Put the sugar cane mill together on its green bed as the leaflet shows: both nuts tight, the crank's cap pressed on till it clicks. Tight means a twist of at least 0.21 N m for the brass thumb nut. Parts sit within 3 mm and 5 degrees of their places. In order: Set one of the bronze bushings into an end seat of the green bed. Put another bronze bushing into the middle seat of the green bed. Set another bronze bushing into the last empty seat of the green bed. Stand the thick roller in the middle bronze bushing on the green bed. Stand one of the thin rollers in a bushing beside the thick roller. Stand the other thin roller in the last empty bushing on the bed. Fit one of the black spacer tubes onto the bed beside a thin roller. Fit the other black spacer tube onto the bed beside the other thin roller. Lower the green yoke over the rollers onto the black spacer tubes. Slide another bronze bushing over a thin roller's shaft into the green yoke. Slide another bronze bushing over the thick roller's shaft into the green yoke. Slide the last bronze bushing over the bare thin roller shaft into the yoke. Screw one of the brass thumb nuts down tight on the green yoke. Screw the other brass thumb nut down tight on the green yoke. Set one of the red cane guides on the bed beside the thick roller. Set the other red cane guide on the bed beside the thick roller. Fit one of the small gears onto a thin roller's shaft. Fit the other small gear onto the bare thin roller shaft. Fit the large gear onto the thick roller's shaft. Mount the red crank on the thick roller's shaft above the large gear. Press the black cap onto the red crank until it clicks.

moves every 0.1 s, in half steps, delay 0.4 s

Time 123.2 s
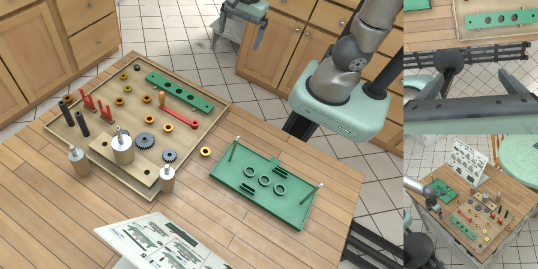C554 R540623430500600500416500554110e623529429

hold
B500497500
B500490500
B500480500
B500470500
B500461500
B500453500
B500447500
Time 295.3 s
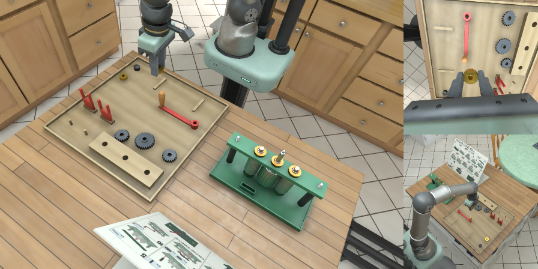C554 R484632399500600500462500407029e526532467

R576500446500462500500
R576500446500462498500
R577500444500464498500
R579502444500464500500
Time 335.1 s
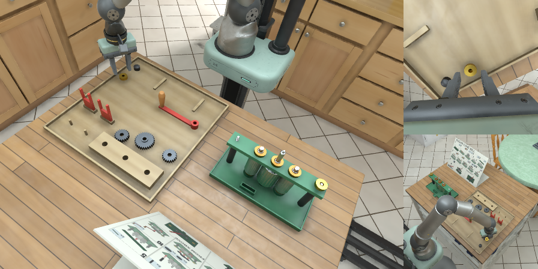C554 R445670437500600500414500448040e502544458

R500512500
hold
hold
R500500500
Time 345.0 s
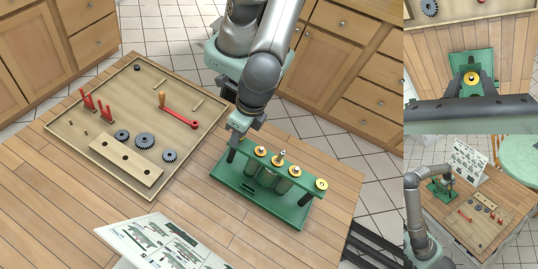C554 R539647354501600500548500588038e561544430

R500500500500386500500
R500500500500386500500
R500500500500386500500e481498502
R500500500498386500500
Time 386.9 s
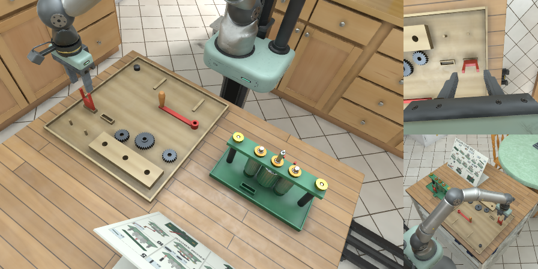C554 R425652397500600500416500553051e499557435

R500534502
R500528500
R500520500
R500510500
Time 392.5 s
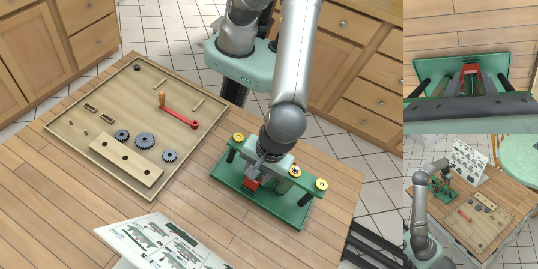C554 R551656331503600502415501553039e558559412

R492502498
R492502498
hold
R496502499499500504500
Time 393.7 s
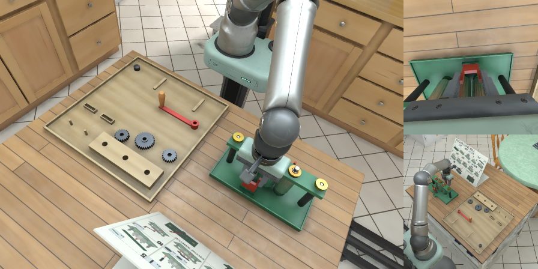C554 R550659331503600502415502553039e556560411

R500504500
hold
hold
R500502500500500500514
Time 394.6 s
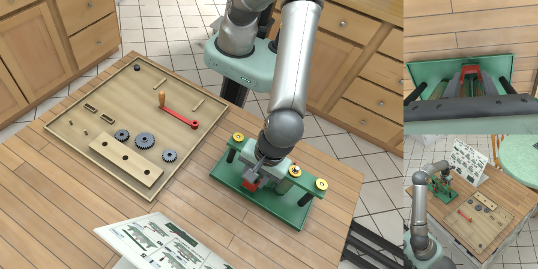C554 R551661331500600500415500553039e559560411

R498472502
R489448506500498500500
R460446516500488500500
R431460527500476500500
R415478536500470500500
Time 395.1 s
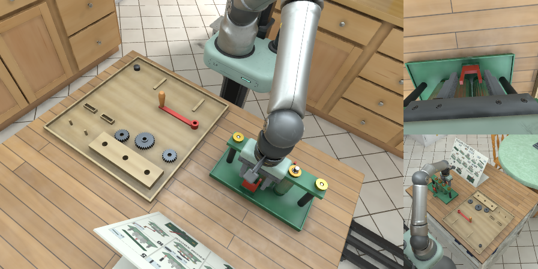C554 R551661332500600500415500553053e559560411

R412494539502468500500
R411508539502468500500
R411518539500468500500
R413528538500470500500
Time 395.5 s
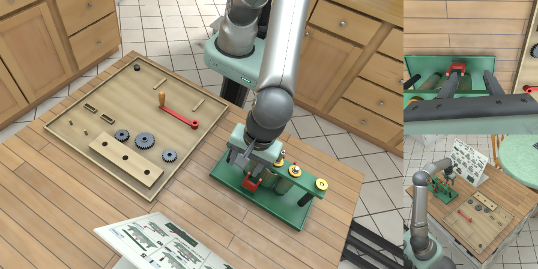C554 R540650336500600500409500543053e554554416

R415538536500470500500
R415542536500470500500
R418540534500472500500e458510498
R424540532500474500500e460512496
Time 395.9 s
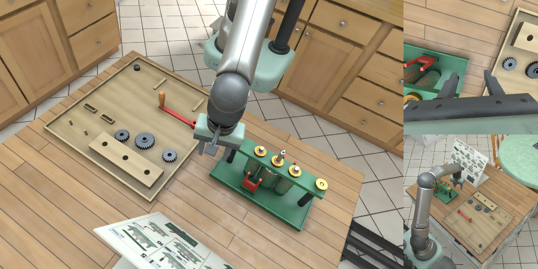C554 R523652344500600500402500522053e544550421

R433540529500476500500
R453538519500484500500
R478536510500492500500
R493522503
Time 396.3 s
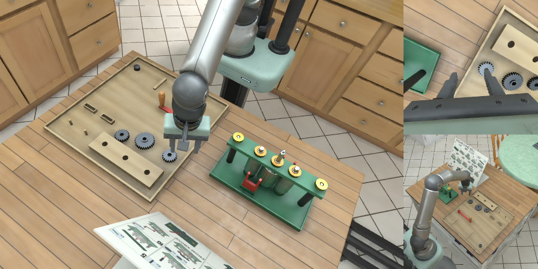C554 R502662352500600500400500497053e533552421

hold
hold
hold
R500522500
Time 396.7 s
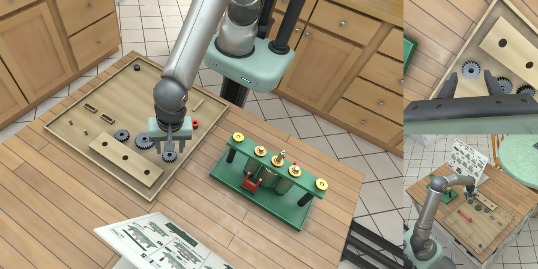C554 R494670356500600500401500486053e526555420

R500542502
R500540502
R500526500
hold
hold
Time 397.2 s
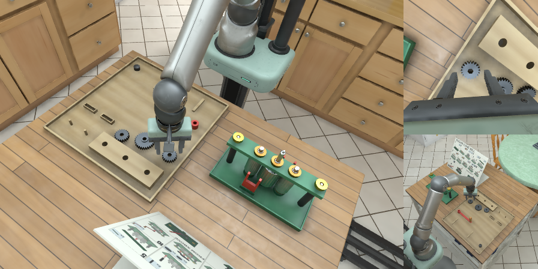C554 R493672356500600500401500486053e526556419

R500500500
hold
hold
hold
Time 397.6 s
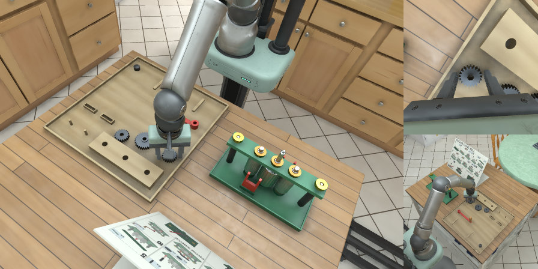C554 R493678356500600500401500486053e524559416

R500500500500500500460
R500500500500500500460
R500500500500500500460
R500498500500500500490
R500498500500500500490
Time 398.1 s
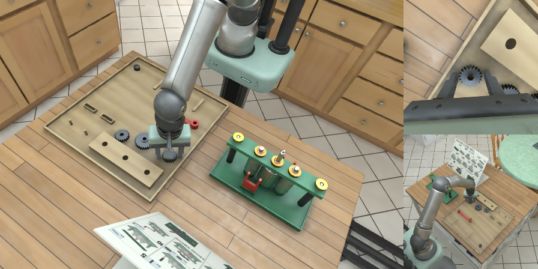C554 R494678356500600500401500486053e524559416

R500500500500500500490
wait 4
R509470498500502500500
R522440494
R541424488500502500500
R559420481502504500500
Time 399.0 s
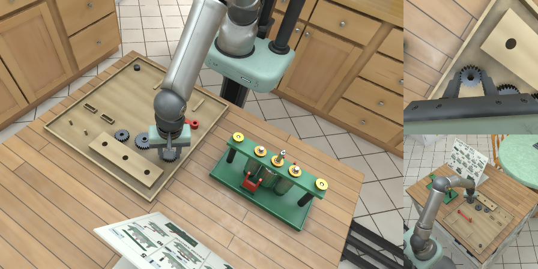C554 R494678356500600500401500486039e524559416

R569418479502506500500
R571418480500506500500
R569420479500506500500
R569420479500506500500
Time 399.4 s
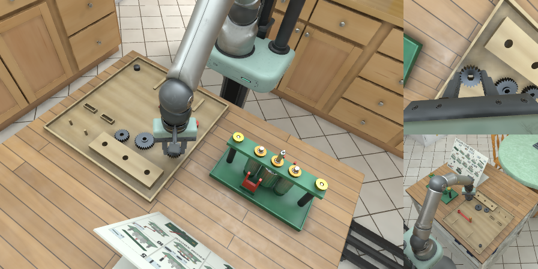C554 R498668355500600500401500488039e529554420

R569420479500504500500
R572420478500504498500
R576428477500506498500
R580438475500506500500
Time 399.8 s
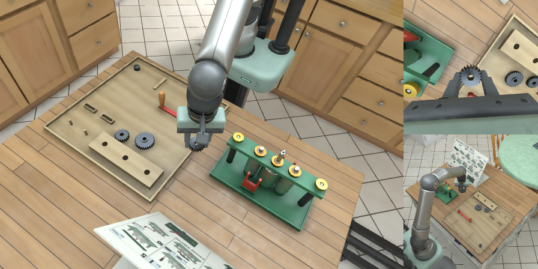C554 R514649350500600500400500492039e538547426

R591462473500506500500
R600486471500508500500
R602498468500508500500e544518476
R604502468500508500500
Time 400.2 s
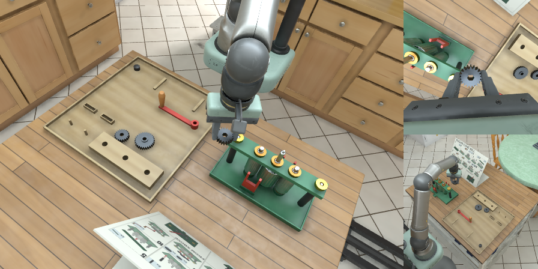C554 R530632345500600500400500496039e545544430

R602510470500508500500
R595522472500508500500
R574538478
R548552485498504498500
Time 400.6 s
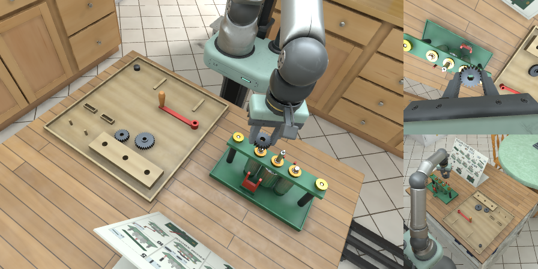C554 R551627339500600500400500502039e553546427

R524550493498502498500
R509538498
R502520500
hold
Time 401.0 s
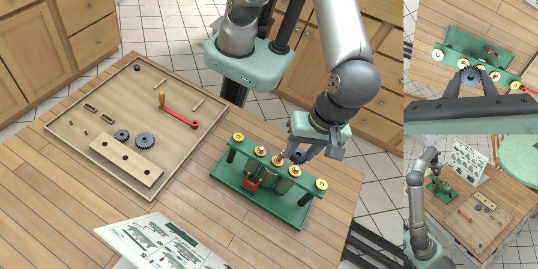C554 R571632333499600501400499507039e562552420

hold
hold
hold
R502500502
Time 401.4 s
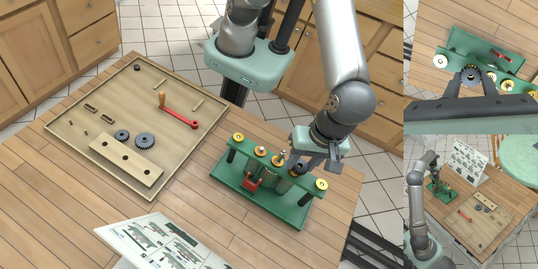C554 R575641332500600500400500508039e563554417

R502504502
R502506502
R500508500
R500508500
R500508500
R500512500
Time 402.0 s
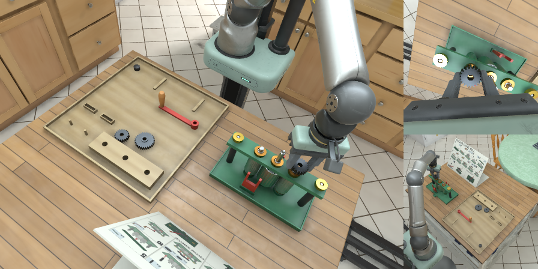C554 R575641332500600500400500508039e563554418

R500516500
R500500498500500500500
R500500500
hold
hold
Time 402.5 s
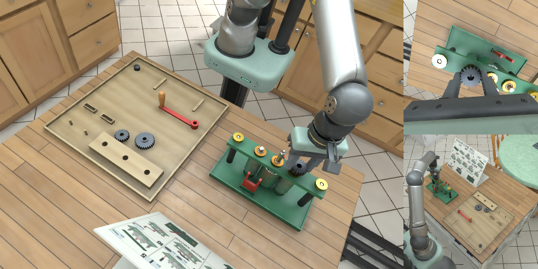C554 R575642332500600499400500508039e563554417

hold
hold
hold
R498502498
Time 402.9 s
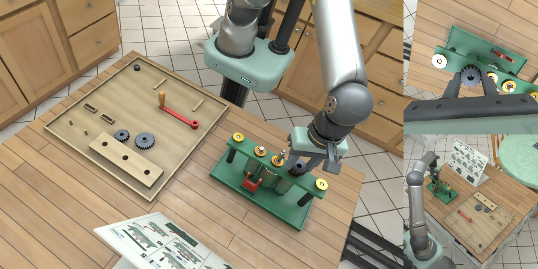C554 R575642332500600499400500508039e563554418

R498504498
R500506498502494500500
R500506498502488500500
R502506500500484500500
R502502502498486500500
R502498502498500502500
R500498502500514500500
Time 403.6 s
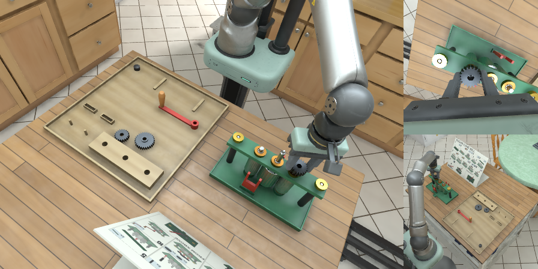C554 R575642332500600500400500505039e563555417

R500498502500520500500
R498498502500520500500
R500498502500520500500
R498498500500518500500
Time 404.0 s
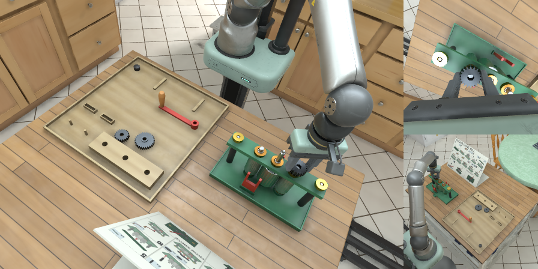C554 R575643332500600499400500501039e563555417

R498498500500506500500
R498498498500492500500
R498498498500486500500
R498500498500486500500
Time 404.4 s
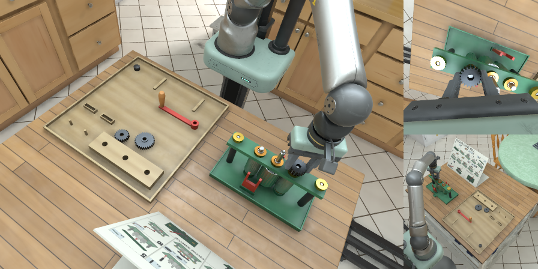C554 R575643333500600500401500516039e563554418

R500500498500490500500
R502500500
R502500500500500500500
hold
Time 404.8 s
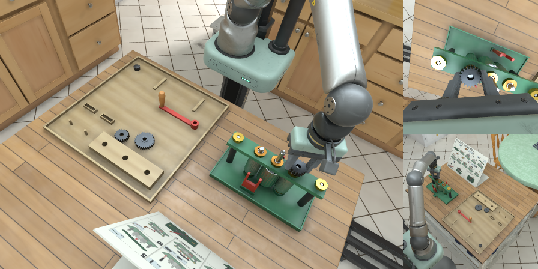C554 R574643332500600500401500511039e563555417

hold
hold
hold
R500502500
R500504500
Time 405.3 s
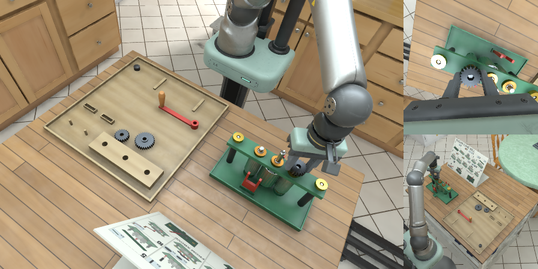C554 R575643332500600500400500508039e563555417

R500506500
R500508500
R500508500
R500508500
R500506500
hold
